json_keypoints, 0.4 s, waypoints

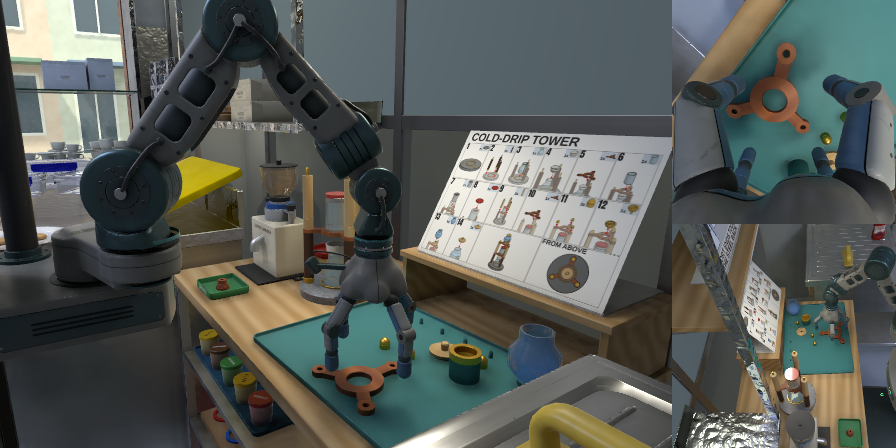R 421 -293 823, 0 1 -100, 100 9 0, 134, tips 0 -76 157, 77 0 157, 0 76 158, -77 0 157. Base. Camera 19 -871 1192, 49 84 -23, 86 -50 0
{"arm": {"points": [421.8, -293.5, 943.3, 344.9, -299.5, 823.5, 497.9, -286.1, 823.0], "thumb": [0.0, -76.3, 157.3], "index": [76.6, 0.0, 157.4], "middle": [0.0, 76.3, 157.6], "ring": [-76.6, 0.0, 157.2]}, "base": [0.0, 0.0, 0.000]}

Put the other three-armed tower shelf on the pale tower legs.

{"arm": {"points": [421.4, -293.1, 898.5, 344.3, -299.3, 778.6, 498.3, -285.8, 778.5], "thumb": [0.0, -77.0, 157.9], "index": [77.0, 0.0, 157.8], "middle": [0.0, 76.5, 157.7], "ring": [-77.0, 0.0, 157.7]}}
